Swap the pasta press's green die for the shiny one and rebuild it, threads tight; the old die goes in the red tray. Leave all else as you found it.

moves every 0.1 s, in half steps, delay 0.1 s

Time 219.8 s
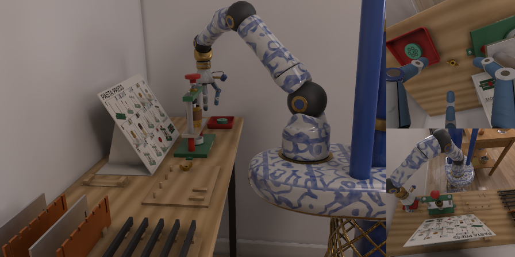C516 R506584631500600500412500453091t500446647i546527647m454526647e535497559

R495514504500512500500t500509500i496498500m504498500
R495514504500514500500t500503500i496497500m504498500
R494514503500514500500t500505500i496497500m504498500
R495514502500514500500t500504500i496497500m504498500
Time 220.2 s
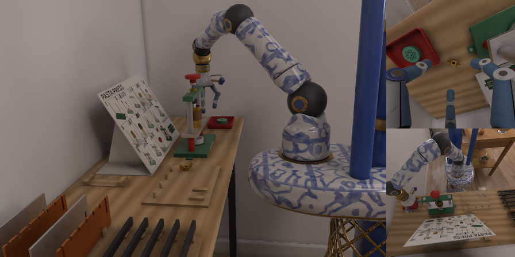C516 R505587632500600500408500462079t500453647i542524647m459524647e533499560

R495516502500514500500t500505500i496498500m504498500
R495516502502514501500t500505500i495498500m504498500
R495514502502514501500t500505500i495498500m504497500
R496514500500514500500t500505500i495498500m504497500
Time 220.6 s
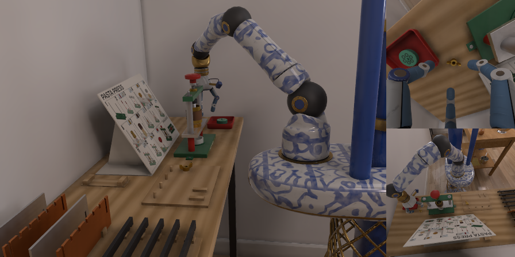C516 R504590633500600500404500471069t500459647i537522647m463521647e531501561

R495516502500512500500t500506500i496497500m504497500
R495516502500512500500i496497500m505498500
R494514499499514502500t500505500i495497500m505498500
R494514499499514502500i495497500m505498500
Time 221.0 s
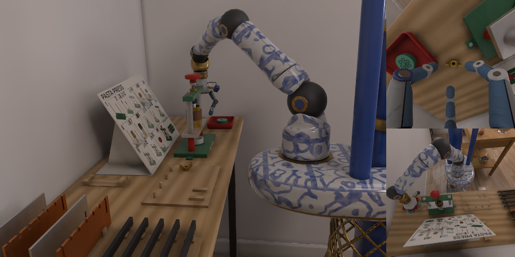C516 R503593633500600500402500481057t500465647i533519647m468519647e530503561

R496516500500514500500t500505500i495497500m505497500
R494516499500514500500i495497500m504497500
R494514499500512500500t500504500i495497500m505497500
R496514500500508500500t500503499i496498499m504498499
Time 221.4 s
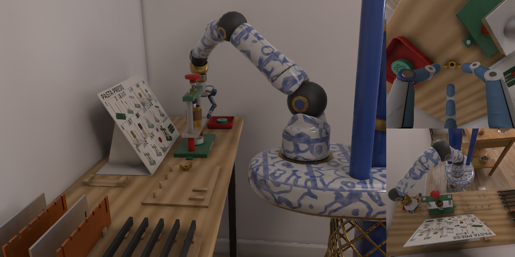C516 R502597633500600500400500491045t500471647i527515647m473516647e528505562

R496512500t500507498i493496497m507496497
R498506499t500501500i499500500m501500500
Rt500499501
hold
